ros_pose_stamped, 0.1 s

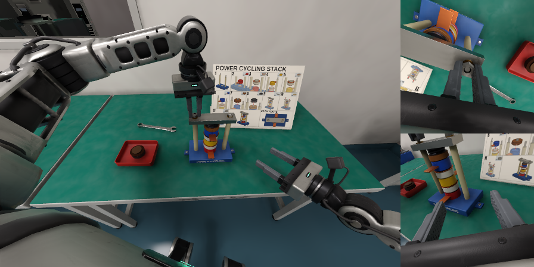R 411 -108 130, 57 81 -17, 82 -57 0, 68. L 450 148 221, 0 0 -100, -48 88 0, 16. Base. Head 17 46. Camera 117 24 489, 66 21 -72, 30 -95 0
right_pose: {position: {x: 0.4110, y: -0.1076, z: 0.1296}, orientation: {x: -0.678, y: -0.353, z: -0.572, w: 0.298}}
right_gripper: {position: 0.0684}
left_pose: {position: {x: 0.4502, y: 0.1483, z: 0.2207}, orientation: {x: -0.245, y: 0.969, z: -0.001, w: 0.002}}
left_gripper: {position: 0.0162}
base: {forward: 0.0000, left: 0.0000, turn_left: 0.000}
head: {pan: 0.305, tilt: 0.801}

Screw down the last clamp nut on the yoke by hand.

right_pose: {position: {x: 0.4107, y: -0.1077, z: 0.1300}, orientation: {x: -0.678, y: -0.353, z: -0.572, w: 0.298}}
left_pose: {position: {x: 0.4487, y: 0.1492, z: 0.2208}, orientation: {x: -0.008, y: 1.000, z: 0.003, w: 0.001}}
left_gripper: {position: 0.0002}
base: {forward: -0.0001, left: 0.0000, turn_left: 0.000}
head: {pan: 0.303, tilt: 0.798}
